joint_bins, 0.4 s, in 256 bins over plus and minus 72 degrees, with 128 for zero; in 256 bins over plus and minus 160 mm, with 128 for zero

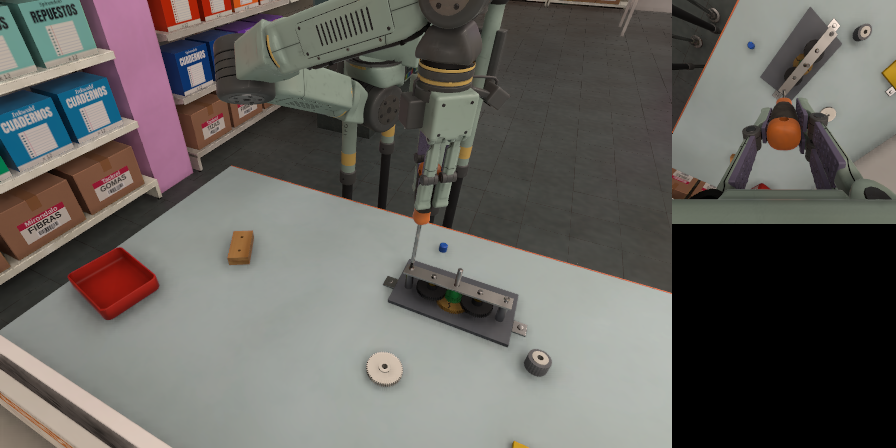R joints 15 112 -63 100 -62 111 -41, 549 279 211, 0 0 -100, 68 73 0, 30. Torso joints 597. Base. Camera 1002 440 520, -64 -45 -63, -57 82 0

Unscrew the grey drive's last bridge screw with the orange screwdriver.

128 128 128 128 128 129 38 0 129 128 128 128
